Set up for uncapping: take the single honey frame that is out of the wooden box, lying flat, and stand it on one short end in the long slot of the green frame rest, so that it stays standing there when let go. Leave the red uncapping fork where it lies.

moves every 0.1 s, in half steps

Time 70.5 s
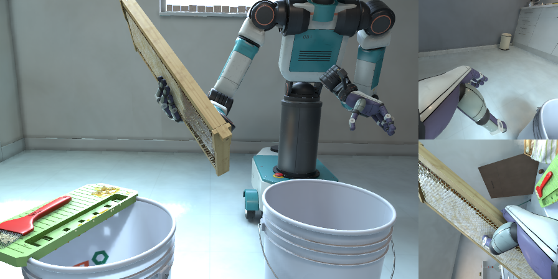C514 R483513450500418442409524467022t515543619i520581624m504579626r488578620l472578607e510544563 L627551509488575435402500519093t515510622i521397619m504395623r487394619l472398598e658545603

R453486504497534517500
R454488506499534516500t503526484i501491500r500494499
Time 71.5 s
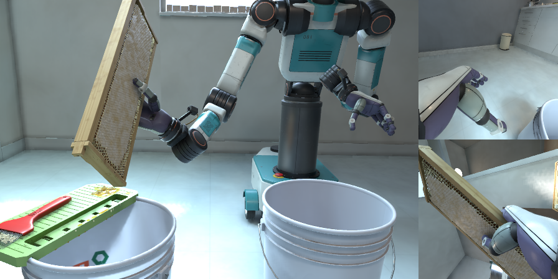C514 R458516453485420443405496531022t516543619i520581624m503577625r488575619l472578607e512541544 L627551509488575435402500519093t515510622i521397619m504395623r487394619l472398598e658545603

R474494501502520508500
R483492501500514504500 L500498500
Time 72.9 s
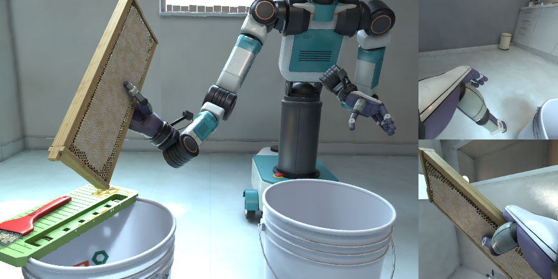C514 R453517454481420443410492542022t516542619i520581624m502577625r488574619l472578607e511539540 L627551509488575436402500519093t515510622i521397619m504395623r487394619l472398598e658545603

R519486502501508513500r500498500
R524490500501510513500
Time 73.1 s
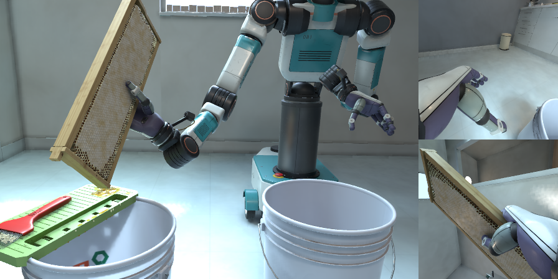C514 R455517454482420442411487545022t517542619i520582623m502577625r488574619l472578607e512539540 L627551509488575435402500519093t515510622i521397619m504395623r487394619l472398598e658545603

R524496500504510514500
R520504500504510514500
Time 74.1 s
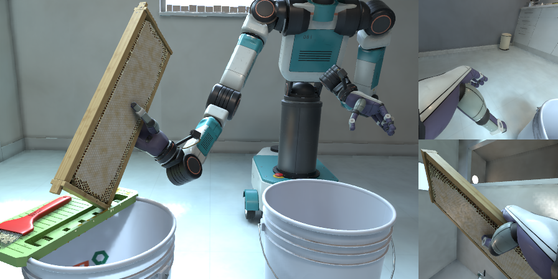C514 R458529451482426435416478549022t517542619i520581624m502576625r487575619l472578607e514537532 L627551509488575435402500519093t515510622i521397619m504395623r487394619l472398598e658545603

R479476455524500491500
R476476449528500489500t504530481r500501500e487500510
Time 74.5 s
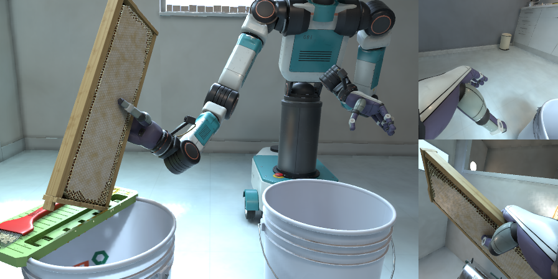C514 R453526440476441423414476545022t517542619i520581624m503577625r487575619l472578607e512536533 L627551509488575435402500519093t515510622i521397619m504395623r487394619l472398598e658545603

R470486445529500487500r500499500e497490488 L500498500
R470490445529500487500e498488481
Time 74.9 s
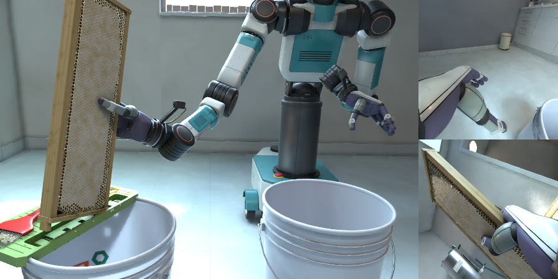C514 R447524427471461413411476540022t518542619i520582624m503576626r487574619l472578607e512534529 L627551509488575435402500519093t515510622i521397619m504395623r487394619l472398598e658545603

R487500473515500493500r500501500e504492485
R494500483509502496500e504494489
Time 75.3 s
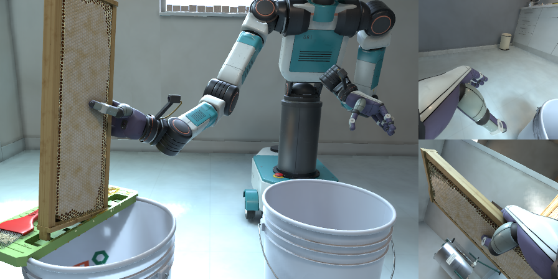C514 R444524421469472409410476538022t518542619i520582624m503576626r487575619l472578607e512532526 L627551509488575435402500519093t515510622i521397619m504395623r487394619l472398598e658545603

Re502502504
hold
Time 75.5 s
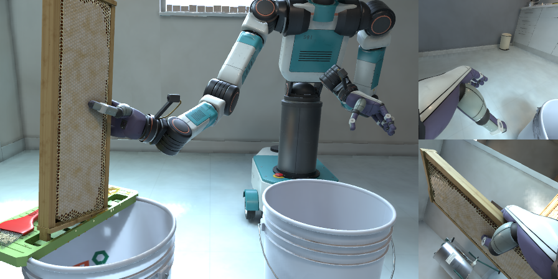C514 R444524421469472409410477537022t518542619i520582624m503577626r487575619l472578607e512532526 L627551509488575435402500519093t515510622i521397619m504395623r487394619l472398598e658545603

hold
R502500504r500501500 L500498500
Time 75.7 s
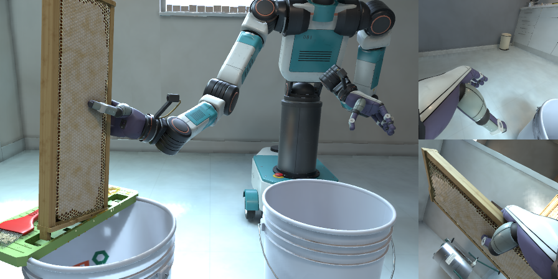C514 R443524422469472409410477538022t518542619i520582624m503577626r487574620l472578607e512532527 L627551509488575435402500519093t515510622i521397619m504395623r487394619l472398598e658545603

R504500500
R504500498501502502500
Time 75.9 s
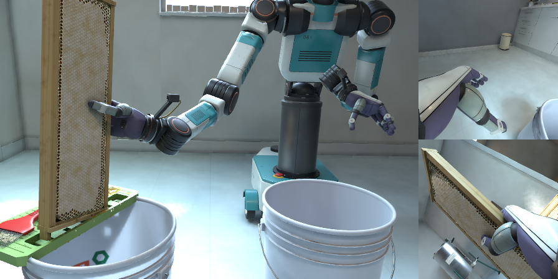C514 R444524422469472409410477538022t518542619i520582624m503577626r487575620l472578607e512532526 L627551509488575435402500519093t515510622i521397619m504395623r487394619l472398598e658545603

R505500497r500499500
R505500496503504501500
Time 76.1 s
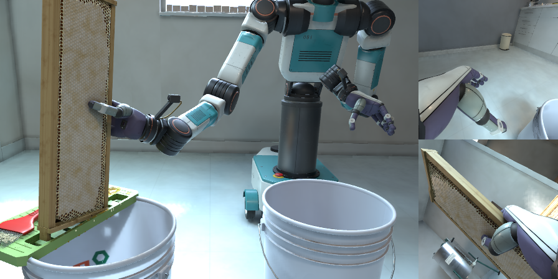C514 R444524421469472409411476538022t518542619i520582624m503577626r487575620l472578607e512531526 L627551509488575435402500519093t515510622i521397619m504395623r487394619l472398598e658545603

R504502494505506502500 L501498502
R500502491507506501500
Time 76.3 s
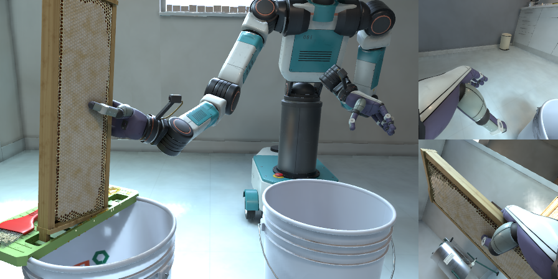C514 R444525420468473409411475539022t518542619i520582624m503577626r487575620l472578607e513531524 L627551509488575435402500519093t515510622i521397619m504395623r487394619l472398598e658545603

R498502490506506499500t502530481r500501500
R499502489506504499500 L500500500
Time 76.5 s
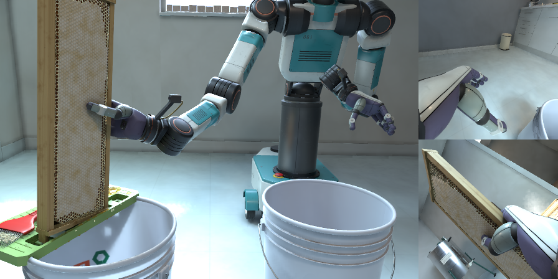C514 R444525419466476409412474540022t518542619i520582624m503577626r487575620l472578607e513530522 L627551509488575435402500519093t515510622i521397619m504395623r487394619l472398598e658545603

R498502492
R500502496504500498500r500499500
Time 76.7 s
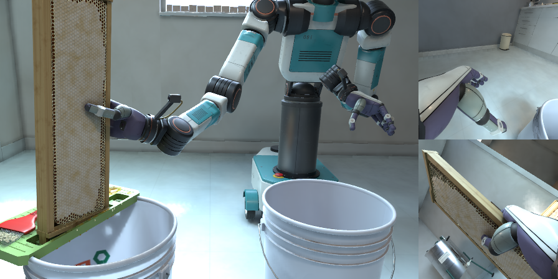C514 R443525417465478409413473540022t518542619i520582624m503577626r487575620l472578607e513529521 L627551509488575435402500519093t515510622i521397619m504395623r487394619l472398598e658545603

R500500500
R502500499
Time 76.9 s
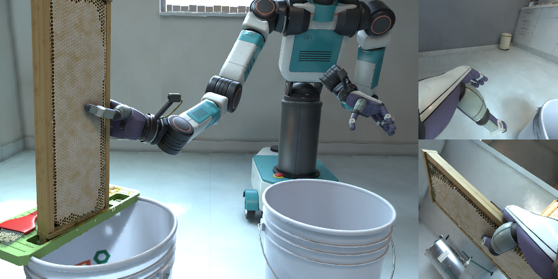C514 R444525417465480409412473540022t518542619i520582624m503577626r487575620l472578607e514529521 L627551510488575435402500519093t515510622i521397619m504395623r487394619l472398598e658545603

hold
hold
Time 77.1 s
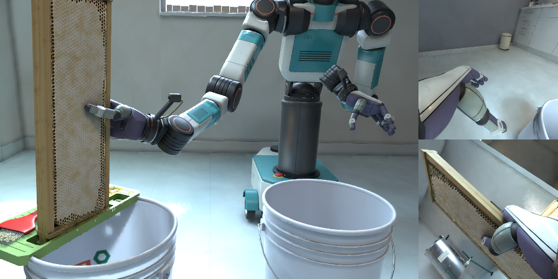C514 R444525416465480409412473540022t518543619i521582624m503577626r487575620l472578607e514529521 L627551510488575435402500519093t515510622i521397619m504395623r487394619l472398598e658545603

R500498500499500503500r500501500
hold
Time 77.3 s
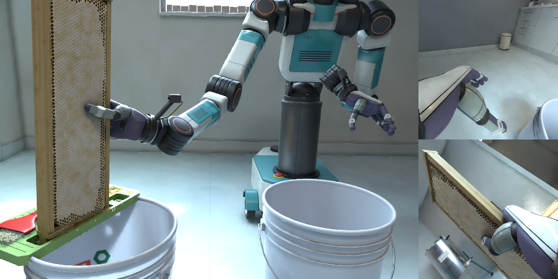C514 R444525416465479409413472540022t518543619i521582624m503577626r487575620l472578607e513529521 L627551509488575435402500519093t515510622i521397619m504395623r487394619l472398598e658545603

L500498500
Rt502529481r500498500 L501498502
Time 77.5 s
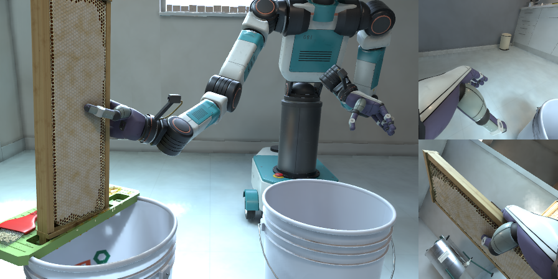C514 R444525416465479409413472540022t518543619i520582624m503577626r487575620l472578607e513529521 L627551509488575435402500519093t515510622i521397619m504395623r487394619l472398598e658545603

R500498500501500497500t501524486i500492500m501482495
R502498499t500510495i500497500m500492498r500499500
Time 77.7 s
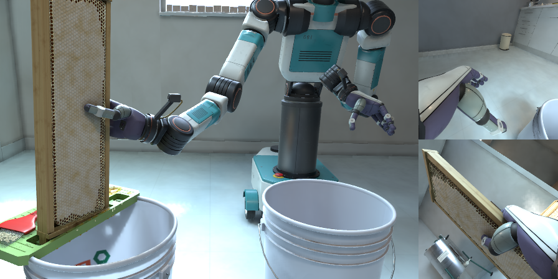C514 R443525416464480409412473540022t518542619i520582623m503577626r487574620l472578607e514529521 L627551509488575435402500519093t515510622i521397619m504395623r487394619l472398598e658545603

Rt500499500i500501500m500501500r500501500
Rr500502500l500501500
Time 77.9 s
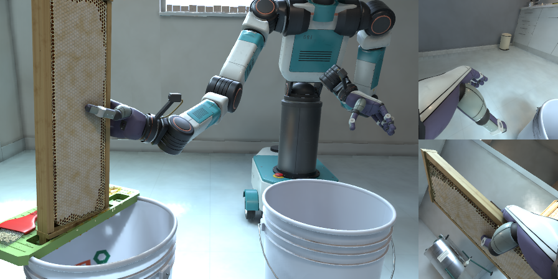C514 R444525416465480409412473540024t518541619i520583623m503578626r487575620l472578607e514529521 L627551509488575435402500519093t515510622i521397619m504395623r487394619l472398598e658545603

Ri500501500r500502500l500502500
Rt500500499i500501500m500501500r500503500
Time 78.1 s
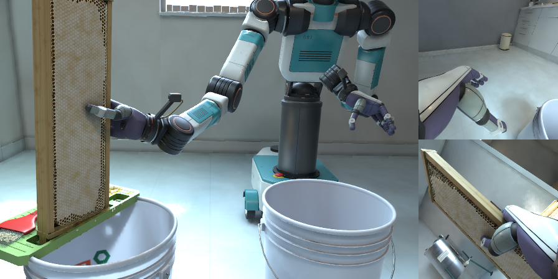C514 R444525416465480409412473540026t518540620i521584623m503578626r487576620l472579607e514529521 L627551509488575435402500519093t515510622i521397619m504395623r487394619l472398598e658545603

Rt500498500i500502500m500503500r500504500l500503499
Rt499490501i500508499m501506498r500506500l500505499
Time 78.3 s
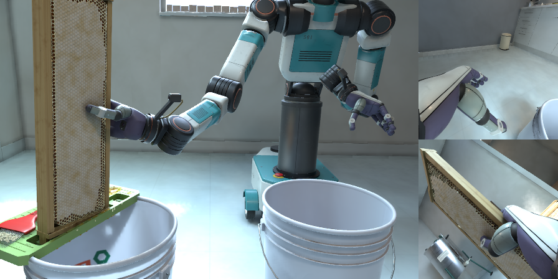C514 R444525417465480409412473540030t518538619i521585623m503581626r487579620l472581607e514529521 L627551509488575435402500519093t515510622i521397619m504395623r487394619l472398598e658545603

Rt497478502i500514497r500508500l500505499
R500498500t498474502i501515497m501505498r500510500l500506498
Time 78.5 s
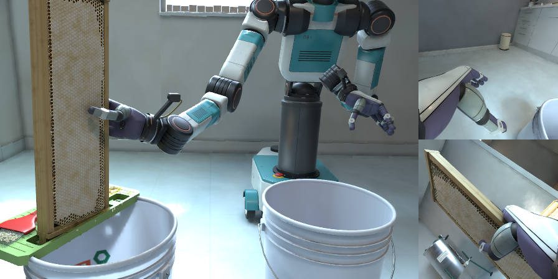C514 R443525417464480409412473540043t517530621i521592622m504584624r487583620l472584606e514529521 L627551509488575435402500519093t515510622i521397619m504395623r487394619l472398598e658545603

R502498499t498478501i501514496m500505499r500511500l500506498
R502498499t499484500i500507497m500507499r500511500l500507498
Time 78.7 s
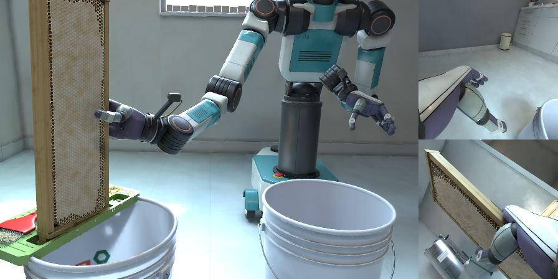C514 R443525417465480409412473540066t516513622i521602620m504587623r487590620l472587605e514529521 L627551509488575435402500519093t515510622i521397619m504395623r487394619l472398598e658545603

Rt500487500i500502499m500509499r500508500l500507497
R502498499t500488500m500510499r500510500l500508497
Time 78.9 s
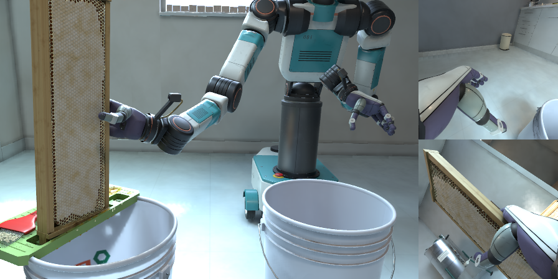C514 R444525416465480409412473540081t515503622i521604618m504594623r487597620l472593603e514529521 L627551509488575435402500519093t515510622i521397619m504395623r487394619l472398598e658545603

Rt500489500m500510500l500508496
Rt500489500m500510500l500507496
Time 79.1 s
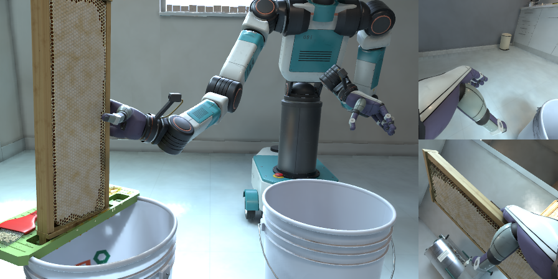C514 R444525416465480409412473540089t515497622i521604619m504599622r487602620l472597601e514529521 L627551509488575435402500519093t515510622i521397619m504395623r487394619l472398598e658545603

R496500502r500503500
hold
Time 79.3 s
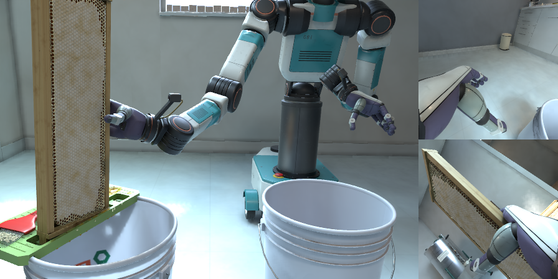C514 R444525416465480409412473540093t515491622i521604619m504604623r487604620l472601599e514529521 L627551509488575435402500519093t515510622i521397619m504395623r487394619l472398598e658545603

R498498501
R502498504
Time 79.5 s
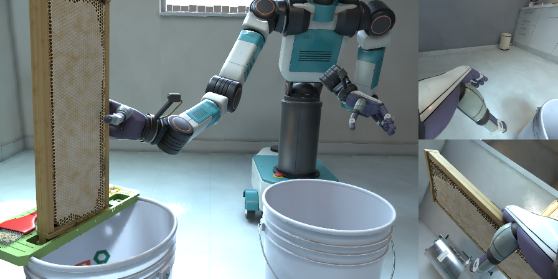C514 R443525417465480409412473540093t515490622i521604619m504605623r487605620l472601599e514529521 L627551509488575435402500519093t515510622i521397619m504395623r487394619l472398598e658545603

R502500510499500498500
R505500520
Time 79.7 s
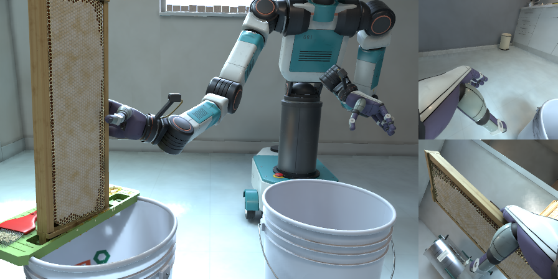C514 R444526417465480409412474540093t515490622i521604619m504605623r487605620l472601599e514530522 L627551509488575435402500519093t515510622i521397619m504395623r487394619l472398598e658545603

R509498529
R517498541 L500498500
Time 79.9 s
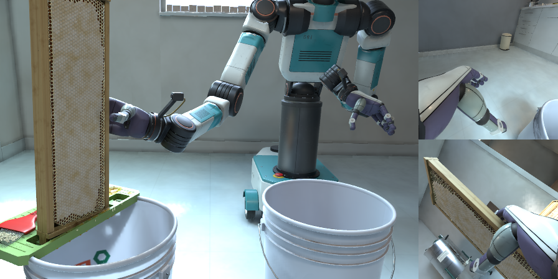C514 R445525421465480409412474540093t515490622i521604619m504605623r487605620l472601599e515533526 L627551510488575435402500519093t515510622i521397619m504395623r487394619l472398598e658545604

R524496553
R529492568
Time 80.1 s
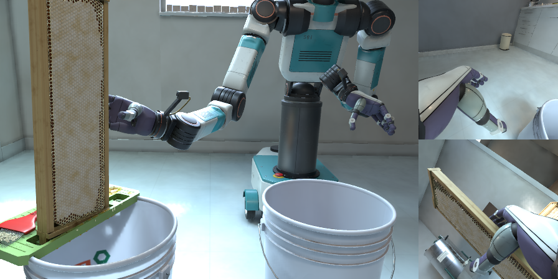C514 R448525427465480409412474540093t515490622i521604619m504605623r487605620l472601599e518538532 L627551509488575435402500519093t515510622i521397619m504395623r487394619l472398598e658545603

R533488575
R537484580
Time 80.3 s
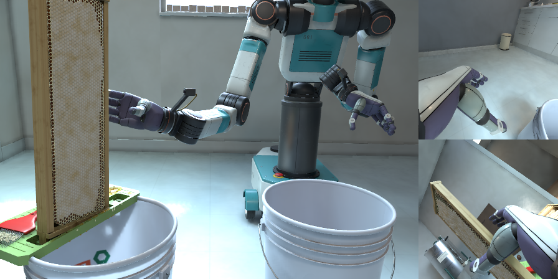C514 R452524436464481409412474540093t515490622i521604619m504605623r487605620l472601599e522543540 L627551509488575435402500519093t515510622i521397619m504395623r487394619l472398598e658545603

R539478579e530534579
R535478570e512522574
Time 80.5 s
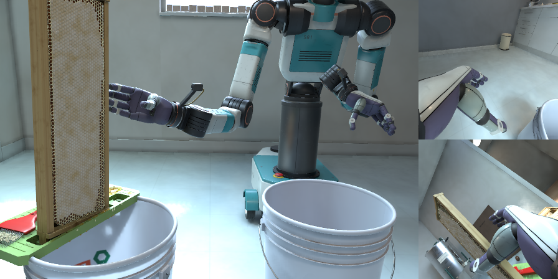C514 R456522445464481409412474540093t515490622i521604619m504605623r487605620l472601599e526548548 L627551509488575435402500519093t515510622i521397619m504395623r487394619l472398598e658545603

R530478559e500514566
R524482542e494508549
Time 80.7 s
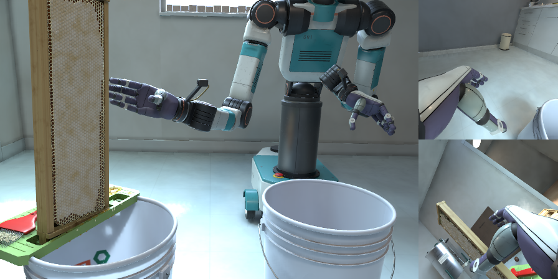C514 R458520449464481409412474540093t515490622i521604619m504605623r487605620l472601599e527549556 L627551509488575435402500519093t515510622i521397619m504395623r487394619l472398598e658545603

R514486526e493502532
R506492513e493500514
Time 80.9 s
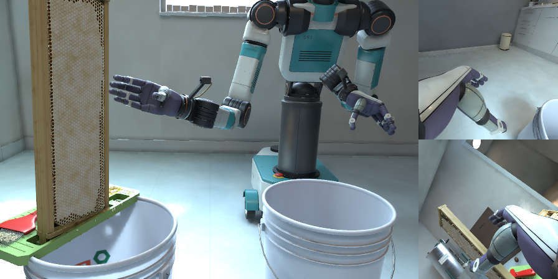C514 R460519453464480409412474540093t515490622i521604619m504605623r487605620l472601599e526550560 L627551509488575435402500519093t515510622i521397619m504395623r487394619l472398598e658545603

R502496504e495500504
hold
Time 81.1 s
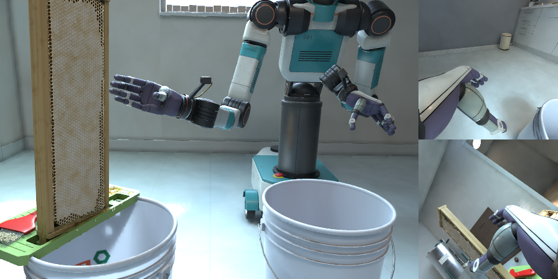C514 R460519453464480409412474540093t515490622i521604619m504605623r487605620l472601599e526550560 L627551509488575435402500519093t515510622i521397619m504395623r487394619l472398598e658545603

hold
hold
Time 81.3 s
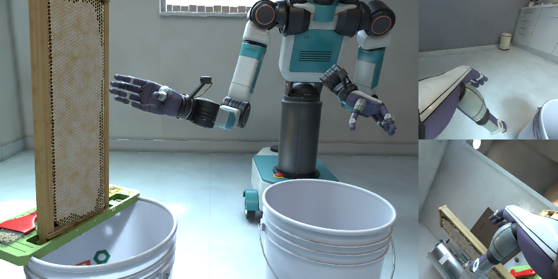C514 R460518453464480409412474540093t515490622i521604619m504605623r487605620l472601599e526550560 L627551509488575435402500519093t515510622i521397619m504395623r487394619l472398598e658545603

hold
hold
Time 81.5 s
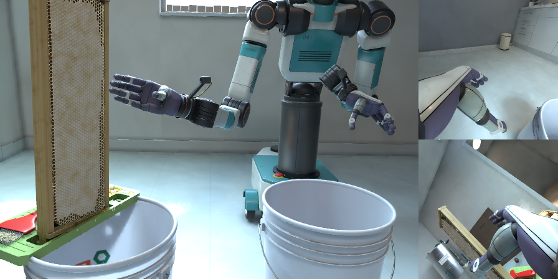C514 R460518453464480409412474540093t515490622i521604619m504605623r487605620l472601599e526550560 L627551509488575435402500519093t515510622i521397619m504395623r487394619l472398598e658545603

L500500500
R502498499
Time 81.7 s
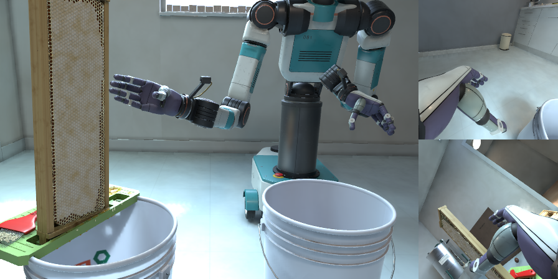C514 R460518453464480409412474540093t515490622i521604619m504605623r487605620l472601599e526550560 L627551509488575435402500519093t515510622i521397619m504395623r487394619l472398598e658545603

hold
R501500502
